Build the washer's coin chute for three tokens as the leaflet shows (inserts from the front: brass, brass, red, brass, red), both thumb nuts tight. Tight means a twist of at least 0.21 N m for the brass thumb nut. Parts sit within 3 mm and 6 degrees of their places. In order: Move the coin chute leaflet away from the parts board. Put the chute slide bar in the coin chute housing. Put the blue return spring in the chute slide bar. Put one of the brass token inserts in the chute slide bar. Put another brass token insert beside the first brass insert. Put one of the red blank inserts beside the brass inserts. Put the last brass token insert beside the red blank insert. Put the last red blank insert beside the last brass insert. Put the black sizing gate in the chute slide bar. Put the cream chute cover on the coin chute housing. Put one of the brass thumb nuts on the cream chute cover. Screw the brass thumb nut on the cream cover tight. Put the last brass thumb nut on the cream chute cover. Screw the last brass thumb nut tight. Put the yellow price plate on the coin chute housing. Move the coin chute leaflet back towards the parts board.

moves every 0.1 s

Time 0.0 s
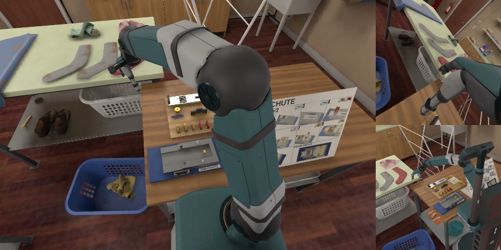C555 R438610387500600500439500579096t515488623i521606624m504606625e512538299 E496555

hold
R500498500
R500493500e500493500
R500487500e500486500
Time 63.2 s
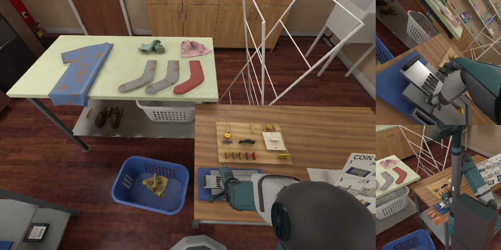C555 R537692309505600501502499600067t515506624i521588625m504587626e535555256 E585555

Rm500503500
Rt500501500
Rt500501500
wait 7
R501496500
R501490500
R501485499
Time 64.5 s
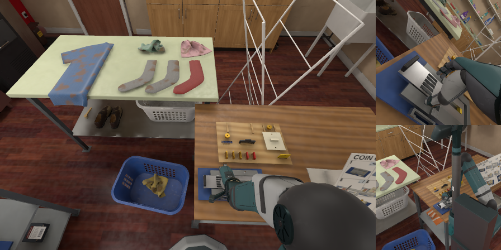C555 R537691309505600501502499600069t515505624i521589625m504588626e535554254 E585555

R501482499
R500482499
R500483500
R500488500
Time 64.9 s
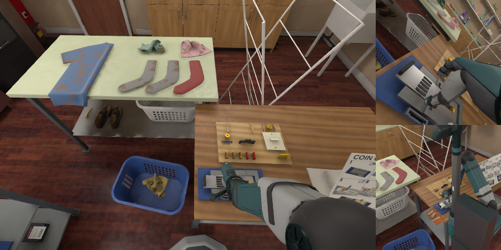C555 R537683309506600501502499600069t515505624i521589625m504588626e535548249 E585555

hold
hold
hold
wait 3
R499500501
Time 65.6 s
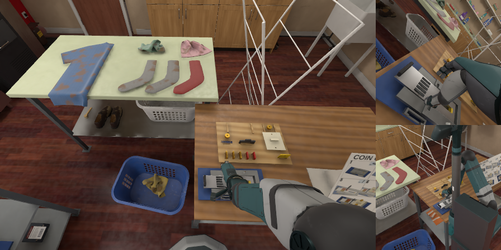C555 R537682309506600501502499600069t515505624i521589625m504588626e535547248 E585555

hold
R500500500
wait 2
Rt500499500i500501500m500497499
Rt500494501i498507501m500480492
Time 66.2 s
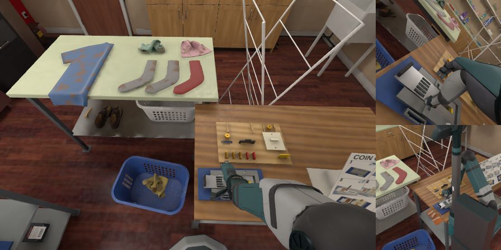C555 R537682309505600501502499600068t515505624i521589625m504586625e535548248 E585555

Rt500488500i496513500m501463475
Rt500486499i495513499m502462459
Rt500489498i496509498m502477459
hold
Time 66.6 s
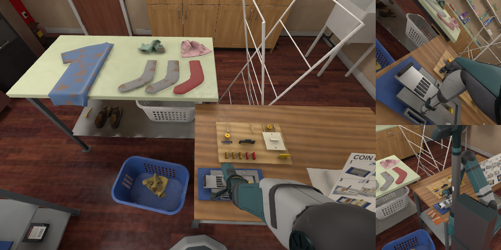C555 R537682309505600501502499600070t515489624i516604624m506544580e535548248 E585555

hold
Rm500499497
hold
hold
R489500508500498500500t500513501i500485502
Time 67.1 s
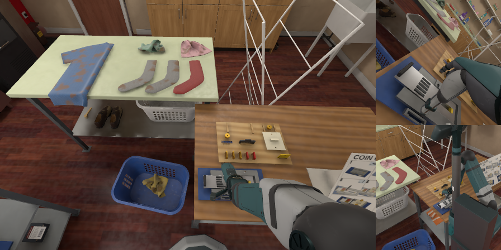C555 R537682309505600501502499600071t515489623i515605624m506543575e535548248 E585555

R477500518500495501500t500516501i500482502
R466500527500493501500i500485501
R459499532500492501500t500511500i500489500
R455499533500491501500t500513500i500489500
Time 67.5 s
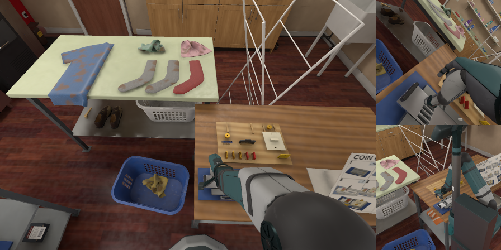C555 R525682319504600501493499600045t515505624i515586626m506543575e529550251 E585555

R454499533500492501500t500514500i500489500
R454500534500493501500t500511500i500489500
R454500534500493501500t500509500i500489500
R454500534500494501500t500509500i500494500
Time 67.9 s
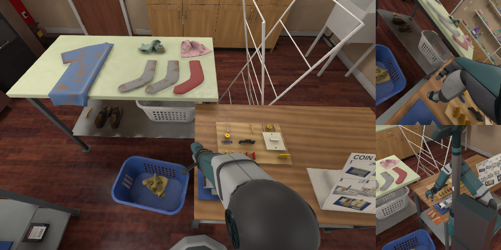C555 R507682333503600500482500598024t515519625i515572626m506543574e521556257 E585555

R454499534500494501500t500501500i500498500
R454499534501495501500t501506499i501490498m500500499
R455499534501495501500t500503500i500497500m500501500
R455500533500495501500t500507499i500493499m500500499
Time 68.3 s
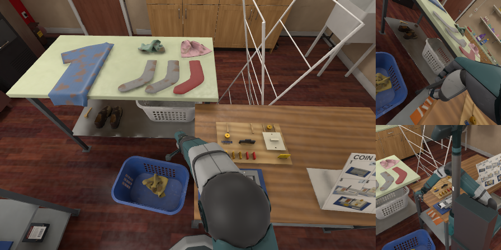C555 R486682350502600500473500596013t515526624i516565625m506543574e513565262 E585555

R456500532500496501500t499501500i499503500m500500501
R464500527501497501500
R473499520501498501500
R485499511t500499500
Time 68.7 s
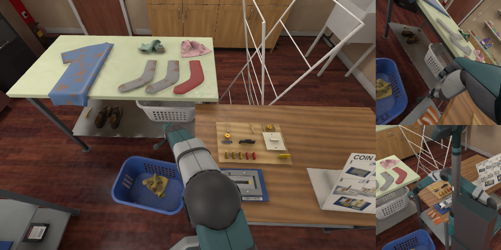C555 R472682360501600500469500595014t515527624i515567625m506543575e506576266 E585555

hold
hold
R500500499
R500500499500500500500 B500500499
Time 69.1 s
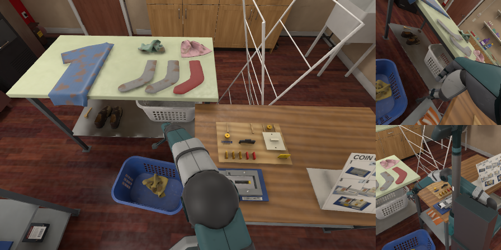C555 R472682361500600500469500595014t515526624i515567625m506543575e506577267 E585555

B504500491
B511500475
B520499456
R504499501 B526499441
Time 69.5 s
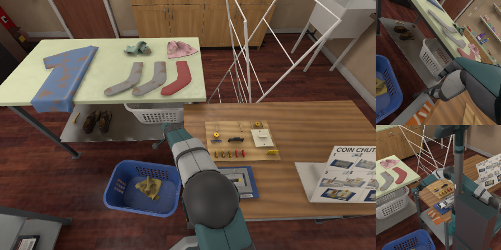C555 R472682360501600500469500595014t515526624i515567625m506543575e503577266 E585555

B529498433
B530498431
R500500499 B528498434
B525499445
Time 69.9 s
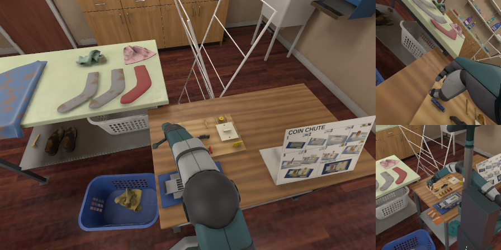C555 R472682361500600500469500595014t515526624i515567625m506543575e503577266 E585555

R499500499 B519499458
B511499477
R498500500
R497500500
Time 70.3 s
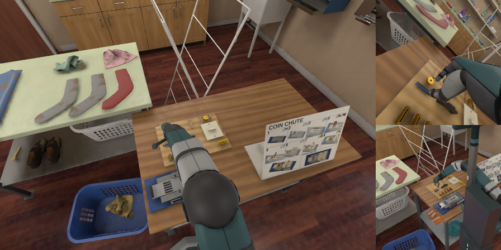C555 R471682361500600500469500595014t515526624i515567625m506543575e506577267 E585555

hold
hold
hold
hold
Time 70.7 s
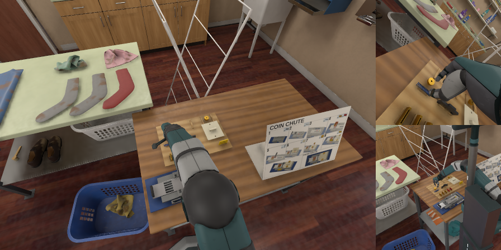C555 R472682361500600500469500595014t515526624i515567625m506543575e506577267 E585555

R496512500500501501500 B500500500
R492524500t501505499i501497499m500500499
R491532500499501502500t500502500i500498500
R492531500t501507499i501494499
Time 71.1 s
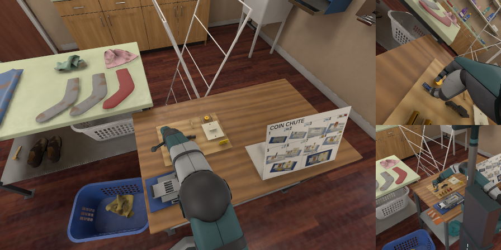C555 R469692361499600499470501595010t515529624i516565625m506543574e504583269 E585555

R496526499500501501500t501515496i502486496m500500497
R498519499t500499501i500500501m500500501
R500510500t500502500i500498500m500500499
Rt499491503i498509503m500500502
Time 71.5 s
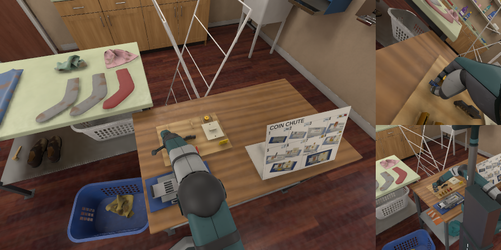C555 R468699361498600499470500596003t516534623i516560624m506543573e503589271 E585555

Rt500494501
Rt500494501
Rt500505500i500496500
Rt500506500
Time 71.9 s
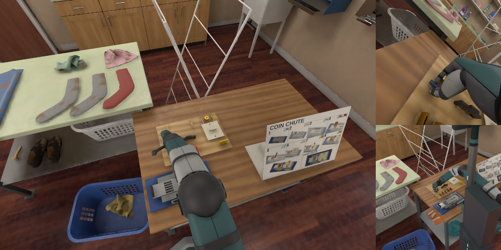C555 R468699361498600499470500596007t515531625i515563626m506543574e503589271 E585555

Rt500506500i501494500
Rt500501500i500498500
Rt500507498i501493498m500500499
Rm500500497
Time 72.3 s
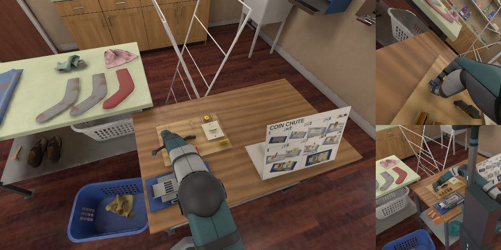C555 R468699361498600499470500596002t515534624i516560625m506543574e503589271 E585555

Rt500508498i501492498
Rt500508498i501492498m500500497
Rt501509498m500500497
Rt501510497i502490497m500500497
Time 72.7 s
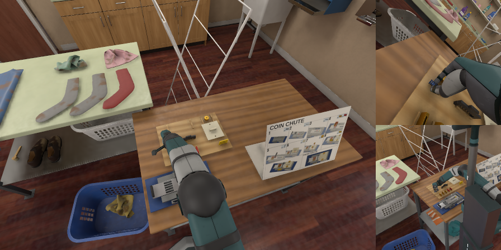C555 R468699361498600499470500596001t515535624i516559626m506544570e503589271 E585555

R500500499t501511496i502489496m500500497
R500493500t501512496i502488496m500500497
R500483500t501513496i502487495
R500469499
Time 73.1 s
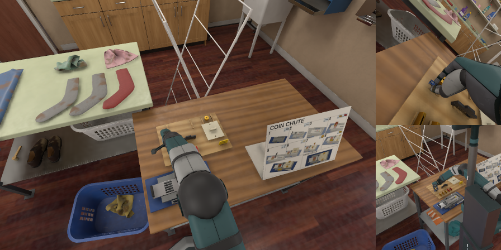C555 R468694361498600499470500596000t515536624i516558625m507544567e503587270 E585555

R501461495t501515495i502485495m500501498
R507466480t502516494i503485494
R514478462t502517494i503484494m500501498
R519489451t502518493i503483493m500500498
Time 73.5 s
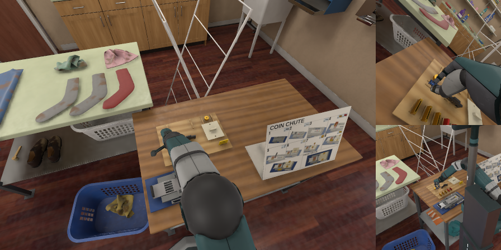C555 R472682350498600500471499596001t515536624i517558625m507545565e505572264 E585555

R521497447
R521501446499501500500
R521501446
R516500458
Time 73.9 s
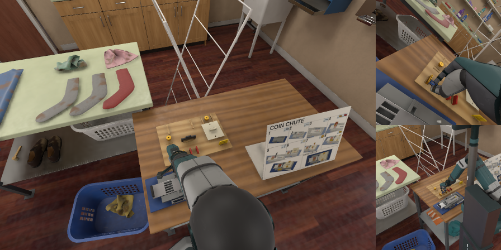C555 R480682328497600500471499596000t515536624i516558625m507545564e509558255 E585555

R508500479
hold
R500501500
hold
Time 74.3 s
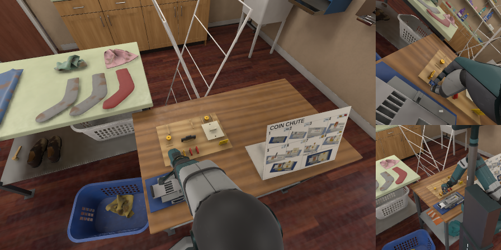C555 R481682325498600499471500596000t515536624i516558625m507545564e510556253 E585555

hold
R512499493500502500500
R525499486500504500500
R537499478500506500500
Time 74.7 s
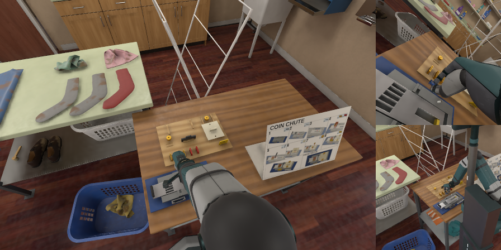C555 R488682321498600499475500597000t515536624i516558625m507545564e512554252 E585555

R541499475500507500500
R538500477500507500500t503518494m500500499
R529500483499505500500
R517500491499503499500
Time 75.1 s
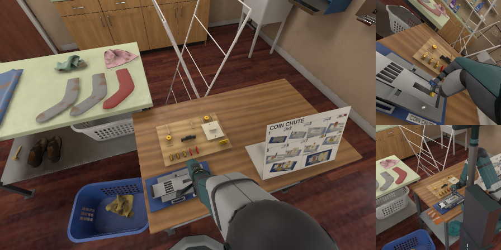C555 R501682313497600499484500599000t515536624i516558625m507545563e518549249 E585555

hold
hold
R501500500
hold
hold
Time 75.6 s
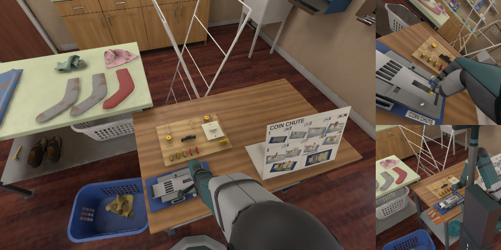C555 R502682312498600499484501599000t515536624i516558625m507545563e519549249 E585555

B502500505
B508500519
B515500537
R500500500 B520501548
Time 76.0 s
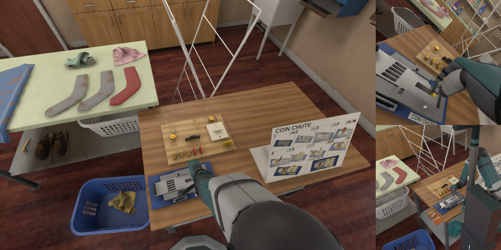C555 R502682313498600499484501599000t515536624i516558625m507545563e519549249 E585555

B520501548
B515501535
B507500516
R500500499
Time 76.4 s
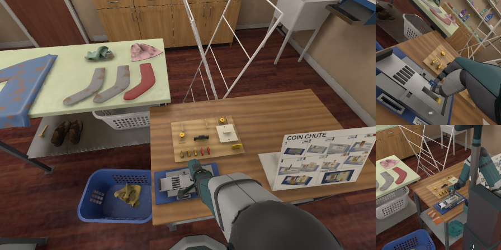C555 R502682312498600499484501599000t515536624i516558625m507545563e519549249 E585555

hold
hold
hold
hold
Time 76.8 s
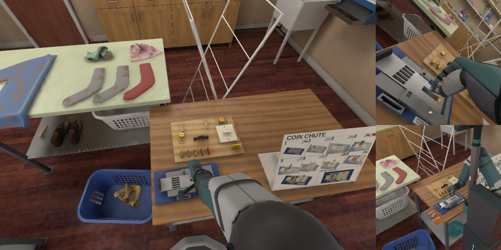C555 R502682312498600499484501599000t515536624i516558625m507545563e519549249 E585555

hold
R502509499
R503518498500499499500
R503521498t504518493
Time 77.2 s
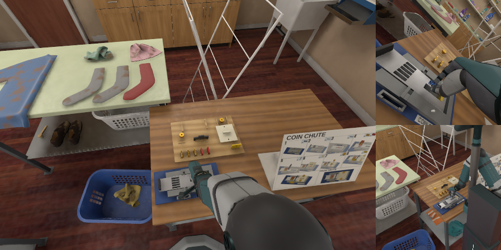C555 R503687312499600499483501599000t515536624i516558625m507545563e518551251 E585555

R502517498501499499500
R502510499
hold
R500500500
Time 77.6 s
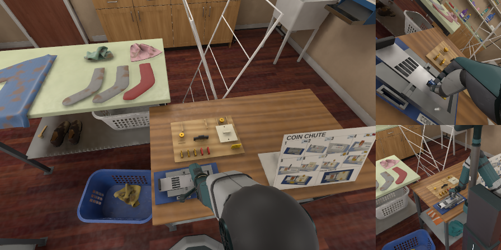C555 R504690312499600500482500598000t517536624i516558625m507545563e518555255 E585555

hold
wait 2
R500501500
R500502500
R500503500
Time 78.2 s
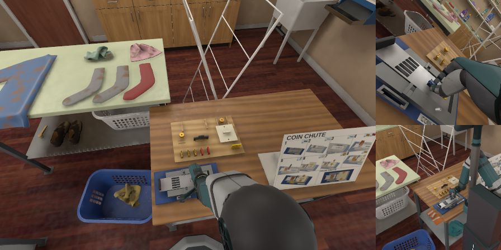C555 R503691312499600500482500598000t517536624i516558625m507545563e518555255 E585555

R500502500
R500502500
R500502500
R500502500
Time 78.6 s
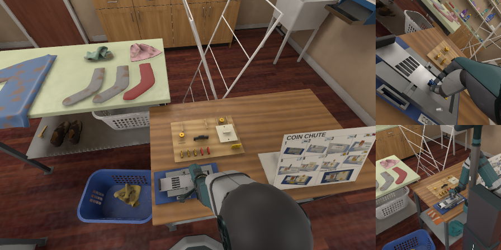C555 R503692312499600500482500598000t517536624i516558625m507545563e518556256 E585555

Rt501518493
hold
hold
Rt501509497i501491497
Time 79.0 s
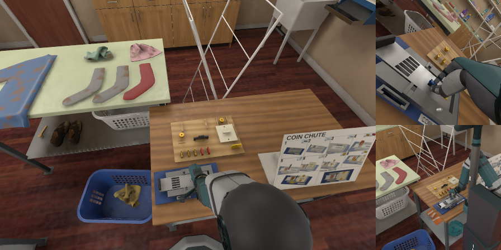C555 R503692312499600500482500598000t516536624i516558625m507545563e518556256 E585555

Rt501500500i500499500
Rt500498500i500502500
Rt500496500i500504500
Rt500495500i500506500m500500502
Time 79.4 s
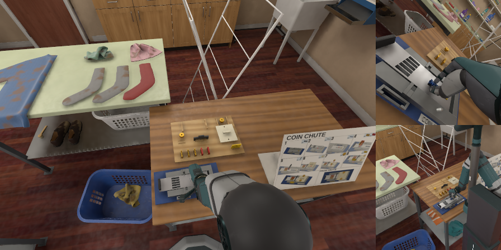C555 R503692312499600500482500598005t516533624i516560625m507545563e518556256 E585555

Rt499494500i499507500m500497504
Rt499494500i499506500m500499507
Ri499505500m500500504
Rt499497500m500500503
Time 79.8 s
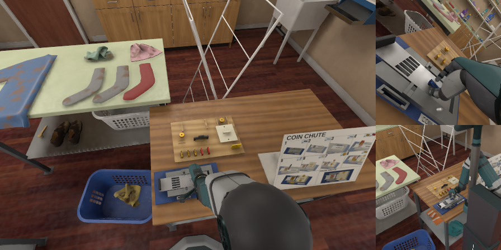C555 R503692312499600500482500598013t516527624i515567625m507543569e518556256 E585555

Rt499499500i499500500m499500506
Rt500506499i501496499m499500505
Rt501513497i502490497m500501500
R500498500t502519495i503484496m500500497
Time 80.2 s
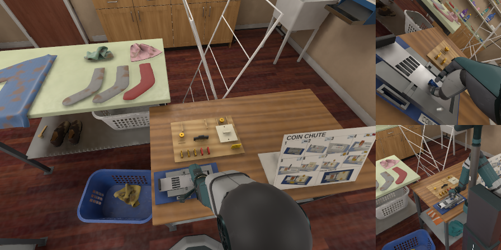C555 R503692312499600500482500598002t516535623i517561623m506543572e518556256 E585555

R500492500
R500486499t500506498i500494499m500500497
R500483500t499497501i499502501m500500497
R500483500t499486504i498510503m500501504
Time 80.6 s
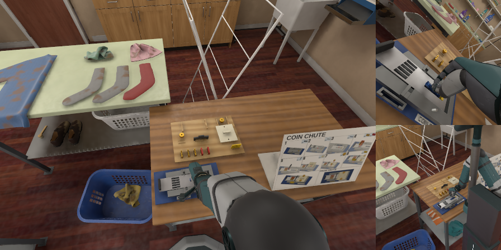C555 R503686312499600500482500598000t516540621i517556623m506543568e518552252 E585555

R500484500i498510503
R500487500
Rm500500502
hold
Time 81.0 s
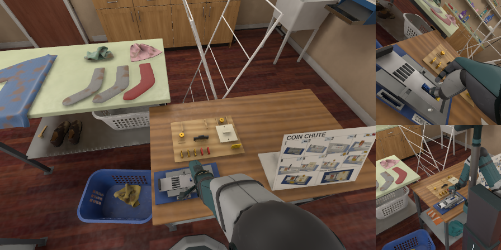C555 R503682312499600500482500598010t516529624i515565625m506544574e519549249 E585555

R500500500
hold
R499503499t499506500i500495500
R496509499500499500500
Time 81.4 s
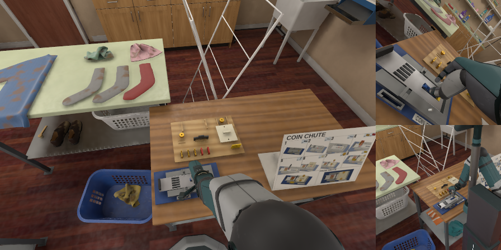C555 R503683312499600500482500598007t515531625i515563626m506543574e519549249 E585555

R496513500500498499500t500506500i501495500
R498515500t500505500i501495500
R499512499t500505500i500495500
Rt500505500i500495500
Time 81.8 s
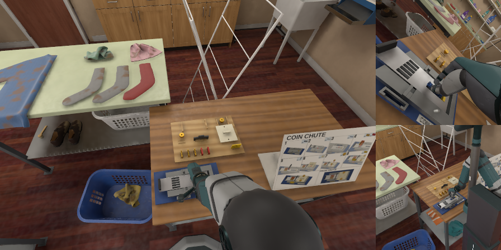C555 R502688311500600500481500598000t515538625i516557626m506543574e518553253 E585555

R500501500t500505500i500494500
Rt500503500
Rt500506498i501494498m500500499
Rt501510496i502489496m500500497
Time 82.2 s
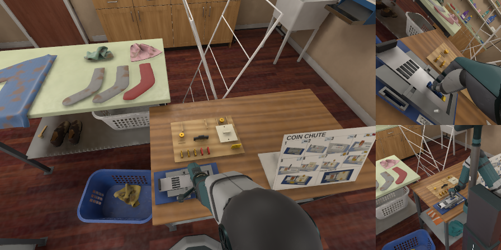C555 R502688312500600500481500598000t515541625i516552626m506543574e518553253 E585555

Rt501509497i502491497
R500501500t501505499i501495499m500500497
R500503500t500504499i500496499m500500497
R500504500m500500497
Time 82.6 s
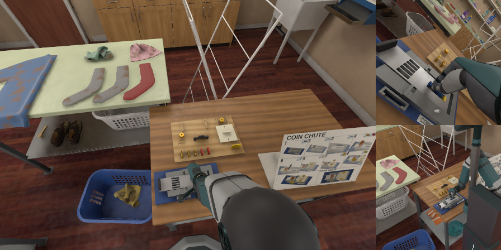C555 R502689312500600500481500598000t515541625i516552626m506544570e518554254 E585555

R500504500
R500505499i501496499
R500505499t501506498i501495498
R500507499500500500500t501510497i502491497m500500499
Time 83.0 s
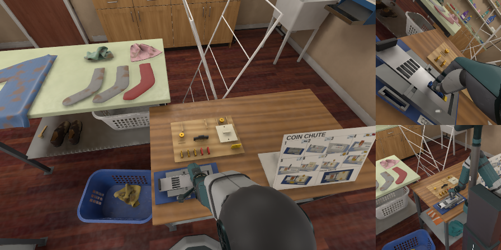C555 R502690312500600500481500598000t515541625i517552626m506543568e517555255 E585555

R499508499t501512496i502489496m500500497
R500500500500500500500i502489496
R500500499m500500497
Rm500501498
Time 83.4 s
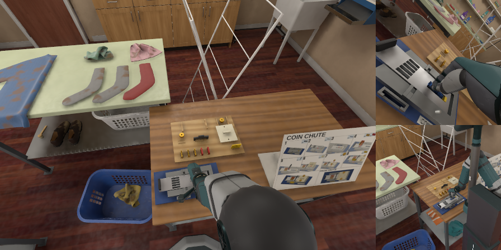C555 R502690312500600501481499598000t514542624i517551626m506544565e518554254 E585555

Rm500501498
hold
Rm500501499
hold
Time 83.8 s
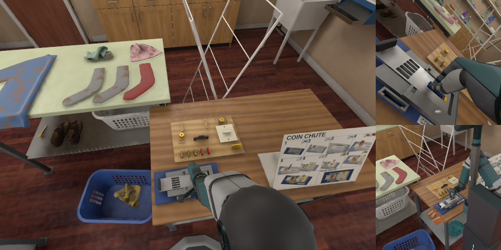C555 R502690312500600501481499598000t514542624i517551626m506545563e517554254 E585555

R500497499
R500490499
R499484499499500500500t502509497i501492497m500500501
R499481498t501499499i499502499m500499505
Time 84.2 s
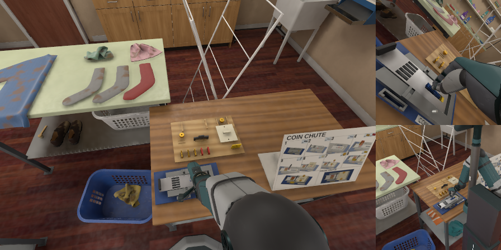C555 R502685312500600500481500598000t515542624i517552626m506545564e518552252 E585555

R500486498t501490500i498513501m500498508
R500493499t500487500i498513500m500500506
Rm500500503
Ri499504499m500500502
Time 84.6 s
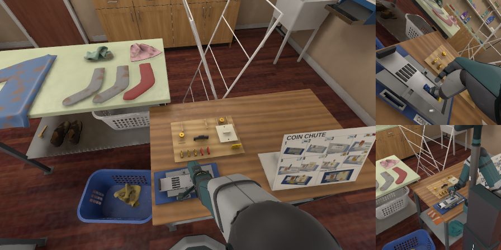C555 R502682311500600500481500598010t515530624i516564626m506544571e518549249 E585555

Rt500501500i500499500m500499504
R494501499500498500500t500507500i500495500
R485502499500496500500t500506500
R483505498500496500500t500505500i500494500
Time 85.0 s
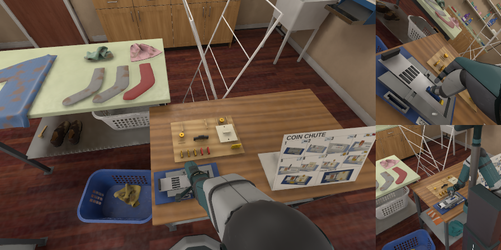C555 R498683311500600500477500597002t515535624i516560626m506543574e517549249 E585555

R488511498500497500500t500504500i501494500
R494514499t500504500i501494500
R498515500t500504500i501494500
R499513500t500504500i501495500
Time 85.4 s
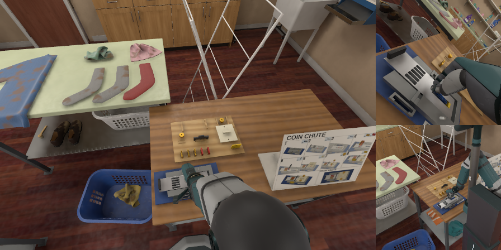C555 R496689311500600499476501597000t515539624i516554626m506543574e515553252 E585555

R500513499t500504500i500496499
R500509499t500504499i500494498m500500499
R500504500t501508497i502490497m500500497
Rt500504498i501494498
